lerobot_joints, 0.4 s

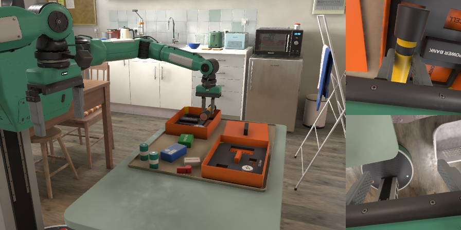R joints 112 60 -92 127 -71 97 -112, 431 -254 291, 0 0 -100, 0 -100 0, 110. L joints 87 79 -97 91 90 -79 -77, 529 582 82, 1 -2 -100, -100 -3 -1, 28. Torso joints 586. Base. Camera 895 -741 510, -36 88 -31, 93 38 0
{"right_j1.pos": 112.4, "right_j2.pos": 60.0, "right_j3.pos": -92.0, "right_j4.pos": 126.6, "right_j5.pos": -70.6, "right_j6.pos": 97.1, "right_j7.pos": -112.4, "right_grip.pos": 100, "left_j1.pos": 86.7, "left_j2.pos": 79.4, "left_j3.pos": -97.0, "left_j4.pos": 91.1, "left_j5.pos": 89.9, "left_j6.pos": -78.9, "left_j7.pos": -76.5, "left_grip.pos": 25, "t1.pos": 585.7, "forward.pos": 0.0, "left.pos": 0.0, "turn_left.pos": 0.0}

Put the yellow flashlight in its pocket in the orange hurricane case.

{"right_j1.pos": 112.4, "right_j2.pos": 60.0, "right_j3.pos": -92.0, "right_j4.pos": 126.6, "right_j5.pos": -70.6, "right_j6.pos": 97.1, "right_j7.pos": -112.4, "right_grip.pos": 100, "left_j1.pos": 84.0, "left_j2.pos": 78.7, "left_j3.pos": -97.9, "left_j4.pos": 91.1, "left_j5.pos": 88.4, "left_j6.pos": -76.0, "left_j7.pos": -75.6, "left_grip.pos": 23, "t1.pos": 585.7, "forward.pos": 0.0, "left.pos": 0.0, "turn_left.pos": 0.0}
